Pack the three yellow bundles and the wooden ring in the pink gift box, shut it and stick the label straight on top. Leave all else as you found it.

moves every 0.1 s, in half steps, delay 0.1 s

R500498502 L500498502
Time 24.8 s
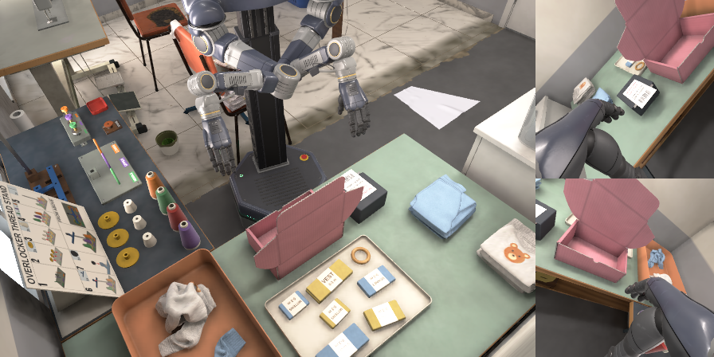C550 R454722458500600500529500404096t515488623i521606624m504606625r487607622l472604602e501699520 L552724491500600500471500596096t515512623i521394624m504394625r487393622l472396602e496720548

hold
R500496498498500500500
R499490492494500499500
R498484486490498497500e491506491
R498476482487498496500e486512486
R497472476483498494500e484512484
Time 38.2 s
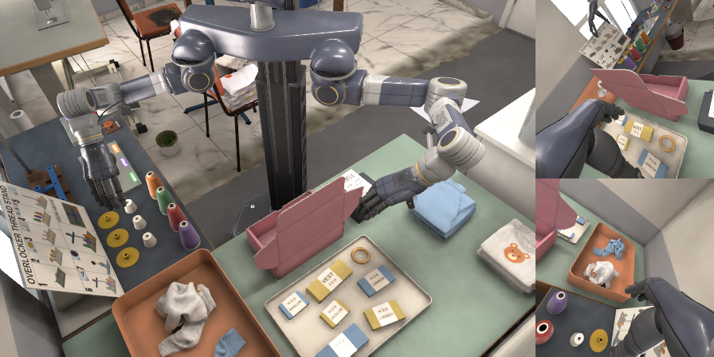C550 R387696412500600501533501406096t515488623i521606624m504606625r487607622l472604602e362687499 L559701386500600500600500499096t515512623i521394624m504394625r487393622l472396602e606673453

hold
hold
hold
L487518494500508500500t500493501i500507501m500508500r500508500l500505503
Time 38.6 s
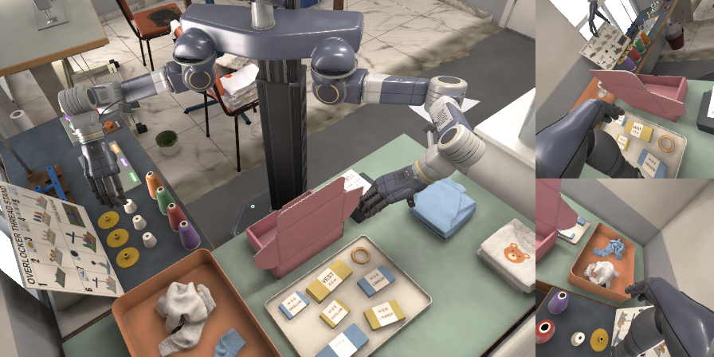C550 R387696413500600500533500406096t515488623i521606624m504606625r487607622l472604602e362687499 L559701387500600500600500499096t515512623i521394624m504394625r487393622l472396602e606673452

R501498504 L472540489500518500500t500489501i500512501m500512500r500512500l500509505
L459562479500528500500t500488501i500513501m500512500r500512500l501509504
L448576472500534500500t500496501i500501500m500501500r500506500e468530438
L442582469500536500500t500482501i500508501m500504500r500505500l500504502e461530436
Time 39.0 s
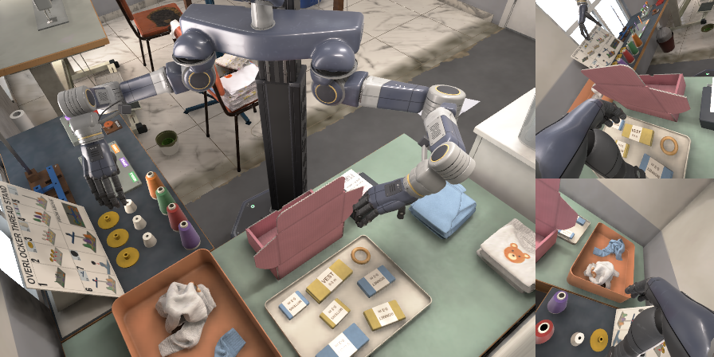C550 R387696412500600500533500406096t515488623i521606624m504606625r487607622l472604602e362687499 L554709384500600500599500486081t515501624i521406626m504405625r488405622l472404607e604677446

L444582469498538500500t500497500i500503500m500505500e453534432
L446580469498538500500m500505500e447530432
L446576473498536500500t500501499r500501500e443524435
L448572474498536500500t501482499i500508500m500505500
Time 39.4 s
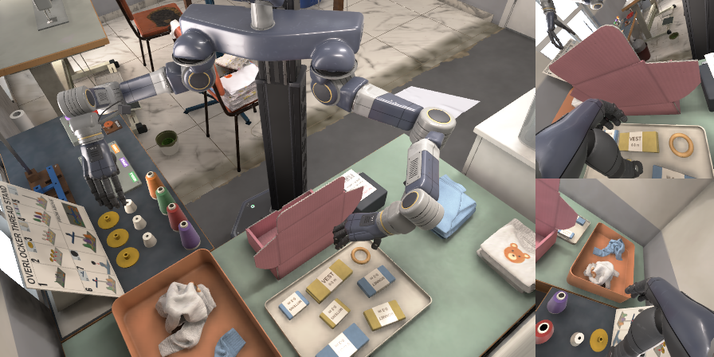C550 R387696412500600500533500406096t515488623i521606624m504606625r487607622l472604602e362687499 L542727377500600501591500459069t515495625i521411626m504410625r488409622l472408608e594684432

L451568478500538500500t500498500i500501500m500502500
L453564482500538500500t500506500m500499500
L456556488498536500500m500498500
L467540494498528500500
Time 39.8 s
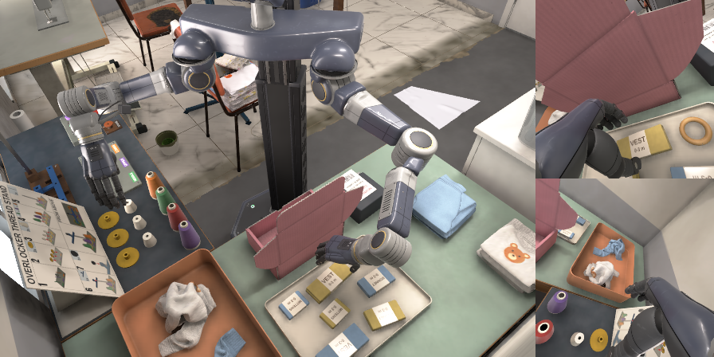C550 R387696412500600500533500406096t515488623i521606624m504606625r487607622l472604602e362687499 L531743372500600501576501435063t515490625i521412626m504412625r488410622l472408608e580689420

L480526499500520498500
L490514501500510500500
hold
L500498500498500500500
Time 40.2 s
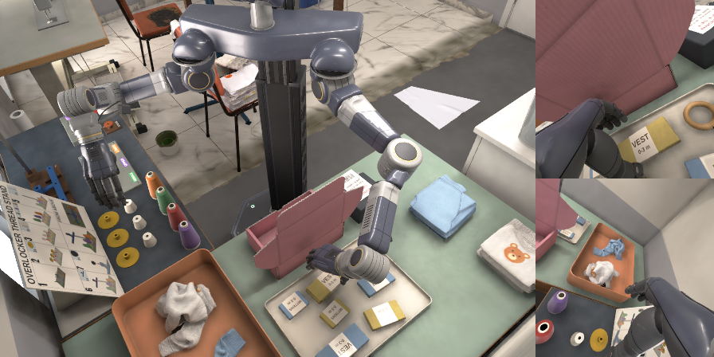C550 R387696412500600500533500406096t515488623i521606624m504606625r487607622l472604602e362687499 L525750371500600501565500424069t515495625i521411626m504411625r488410622l472408608e572692415

hold
L500502502
L503522504e496504499
L504542503500502500500e490512497
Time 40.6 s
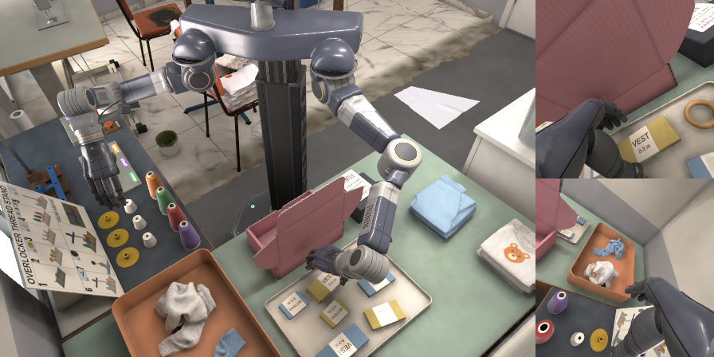C550 R387696412500600500533500406096t515488623i521606624m504606625r487607622l472604602e362687499 L525750370500600500565500424069t515495625i521411626m504411625r488410622l472408608e572692415

L504550501e483520496
L502550500e484522498
L502546502e484520498
L502538502
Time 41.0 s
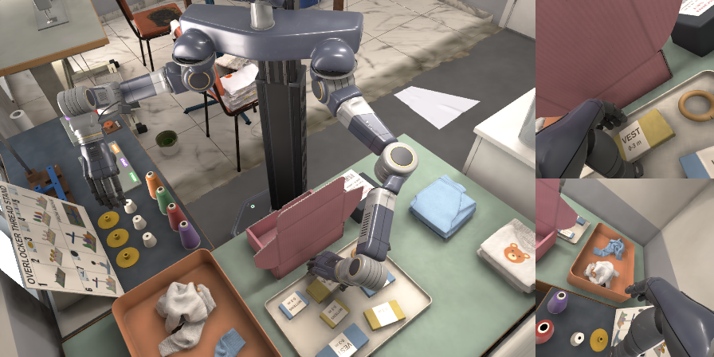C550 R387696412500600500533500406096t515488623i521606624m504606625r487607622l472604602e362687499 L526760370500600500564500423069t515495625i521411626m504411625r488410622l472408608e569695415

L501522504
hold
hold
Lm500499500
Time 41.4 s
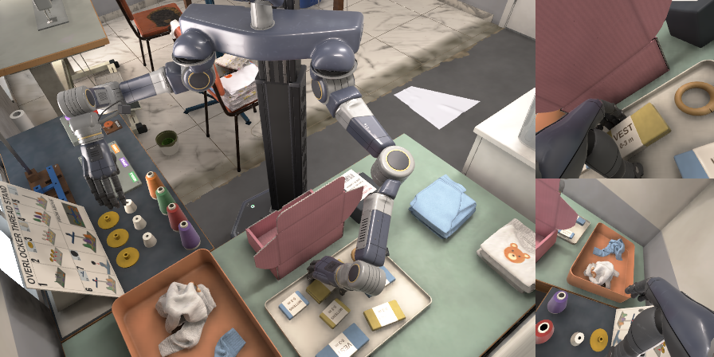C550 R387696412500600500533500406096t515488623i521606624m504606625r487607622l472604602e362687499 L526765370500600500564500423069t515495625i521411626m504411625r488410622l472408608e568698415

Lt500498499i500502499m500504500r500504500l500506501
Lt500497499i500503499m500505500r500505500
L500498502t500496500i500504500r500505500l500506500
Lt500494500i500506500m500505500r500505500l500504500
L502498500i500506500m500505500r500505500l500505500
Lt500495500i500505500m500505500r500505500l500505500
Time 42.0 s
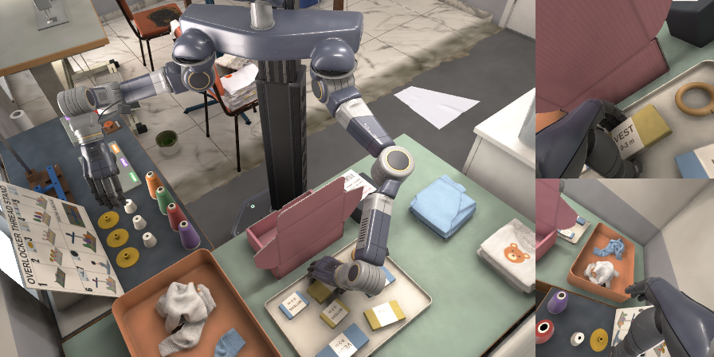C550 R387696412500600500533500406096t515488623i521606624m504606625r487607622l472604602e362687499 L526765370500600500564500423059t515491624i521416625m504416625r488416622l472416609e568698415

L500498502t500496500i500505500m500505500r500505500l500505500
Lt500499500i500501500m499500500r500505500
Lt500494500i500502500
Lt500488499i500503500m500501500r500501500
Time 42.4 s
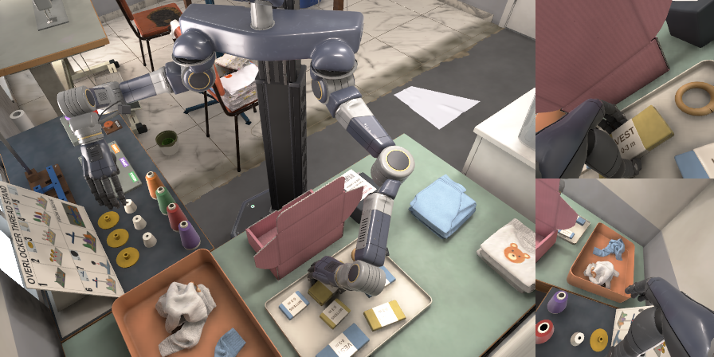C550 R387696412500600500533500406096t515488623i521606624m504606625r487607622l472604602e362687499 L526765370500600500564500423054t516489624i521421625m504421625r488422622l472422609e568698415

Lt500486499i500505500m501503500
Lt500488499
Lt499488499i500508499m500504499l500501500
hold
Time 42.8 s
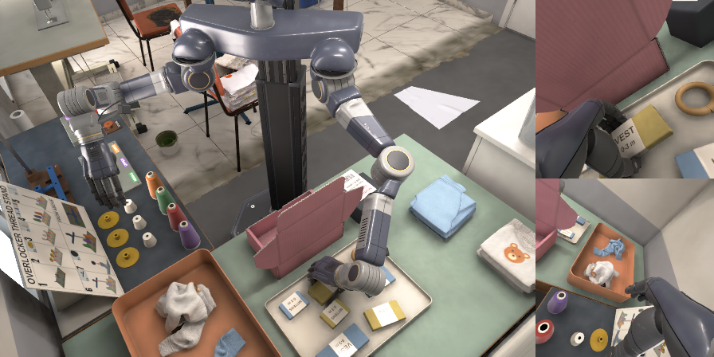C550 R387696412500600500533500406096t515488623i521606624m504606625r487607622l472604602e362687499 L526765370500600500564500423052t516487624i521420626m504420626r487421622l472423609e568698415

hold
hold
hold
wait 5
L500476502
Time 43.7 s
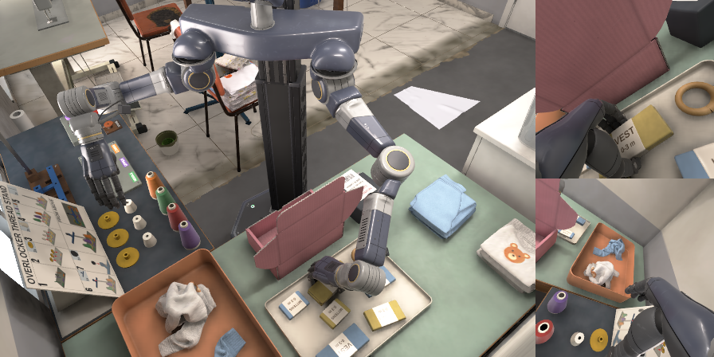C550 R387696412500600500533500406096t515488623i521606624m504606625r487607622l472604602e362687499 L526765370500600500564500423052t515487625i521421625m504420625r487421622l472424609e568698415

L502448502
L508422499500494500500
L514408498500488500500e529456504
L520400495498478500500
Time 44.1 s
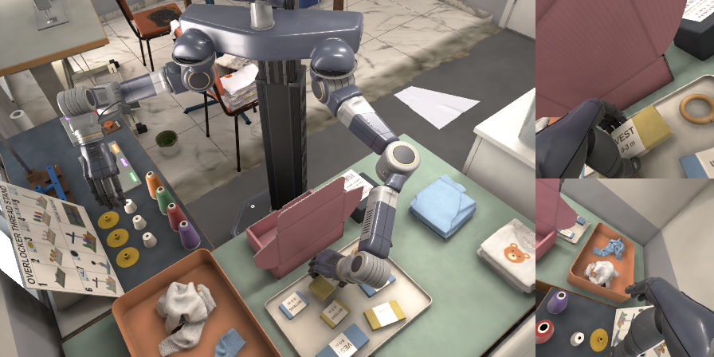C550 R387696412500600500533500406096t515488623i521606624m504606625r487607622l472604602e362687499 L527753370500600500566500425052t515487625i521421625m504420625r487421622l472424609e571694416

L524396495498470498500
L524394495498466498500e537456517
L522396497498466500500e535450518
L520396499498466500500
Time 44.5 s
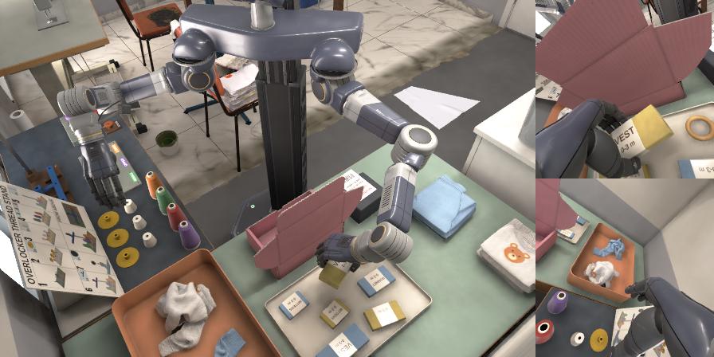C550 R387696412500600500533500406096t515488623i521606624m504606625r487607622l472604602e362687499 L531730368501600498581498442052t515487625i521421625m504420625r487421622l472424609e580684419

L515398504498466500500t501487499
L509400511500464500500
L504406516502464500500e523456521
L500412518502464500500e524452527
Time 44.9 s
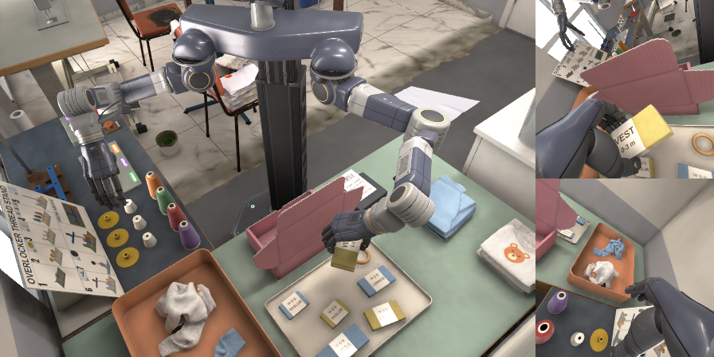C550 R387696412500600500533500406096t515488623i521606624m504606625r487607622l472604602e362687499 L534709369502600498594498465052t516487625i521421625m504421625r487421622l472424609e587675424

L495416523502464500500
L489422528502464500500
L486428532502464500500
L482436535504464499500e515482522
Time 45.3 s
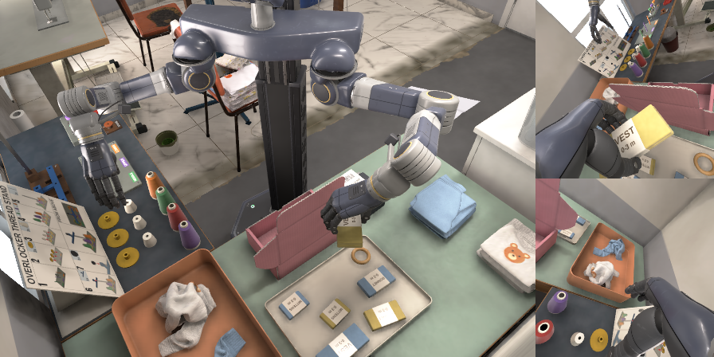C550 R387696412500600500533500406096t515488623i521606624m504606625r487607622l472604602e362687499 L533691374503600500600497492052t516487625i521421625m504421625r487421622l472424609e592666430

L479442539504464499500e512496517
L475450542504464499500e510500513
L471456544504464499500e508496511
L467464545506464499500e502504502
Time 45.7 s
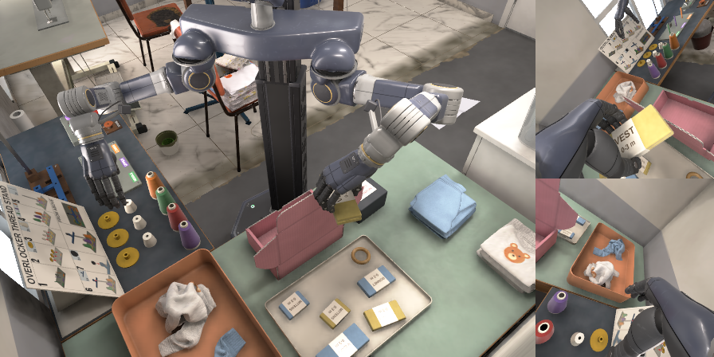C550 R387696412500600500533500406096t515488623i521606624m504606625r487607622l472604602e362687499 L528679383503600503598496519052t516487625i521421625m504421625r487421622l472424609e595663435

L468470547506464499500e497508494
L464478549506464499500e497502496
L462486549506464499500e495498495
L462494549506464499500e490508485
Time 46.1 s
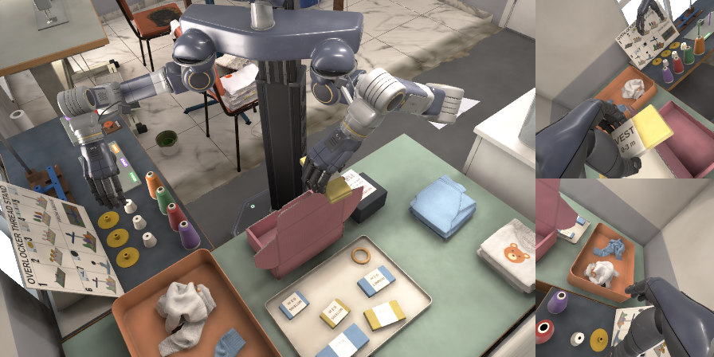C550 R387696412500600500533500406096t515488623i521606624m504606625r487607622l472604602e362687499 L520673393503600508590494544052t516487625i521421625m504421625r487421622l472424609e596663435

L460500550506464497500e485514476
L460508550504464497500e478512471
L462516547504464497500e476510471
L462526545504464497500e476504473
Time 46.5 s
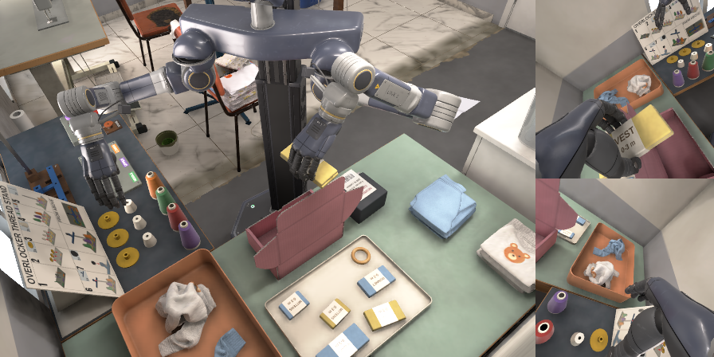C550 R387696412500600500533500406096t515488623i521606624m504606625r487607622l472604602e362687499 L511674403502599511575491566052t516487625i521421625m504421625r487421622l472424609e593665431

L463534543503464496500e472498471
L467542539503462496500e472498471
L468548534501462496500e470498470
L472558530501464496500e466500470
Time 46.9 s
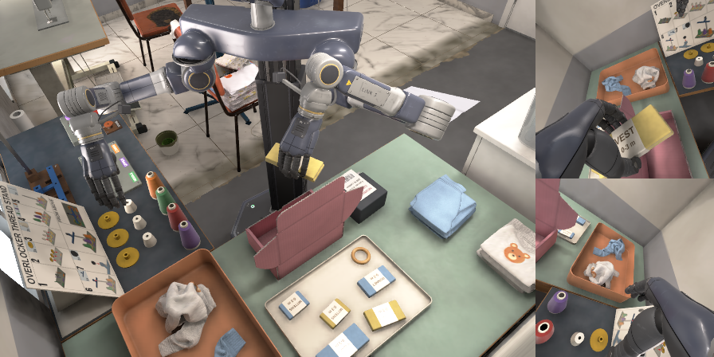C550 R387696412500600500533500406096t515488623i521606624m504606625r487607622l472604602e362687499 L504683412501599514553488584052t516487625i521421625m504421625r487421622l472424609e588666425

L475566525499464496500
L480574519497464496500
L485580512496464497500
L493590505496464497500e476490483
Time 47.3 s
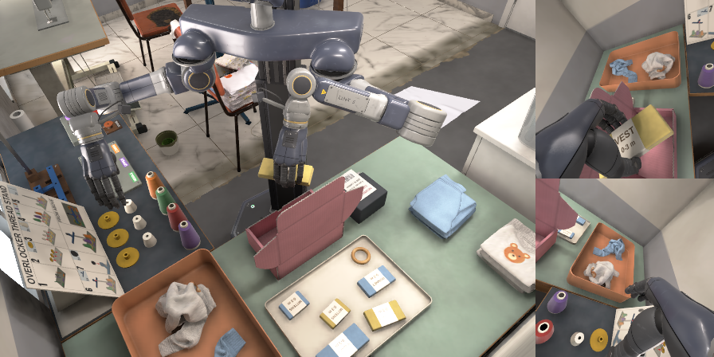C550 R387696412500600500533500406096t515488623i521606624m504606625r487607622l472604602e362687499 L498698416501599513529487595052t516487625i521421625m504421625r487421622l472424609e581664420

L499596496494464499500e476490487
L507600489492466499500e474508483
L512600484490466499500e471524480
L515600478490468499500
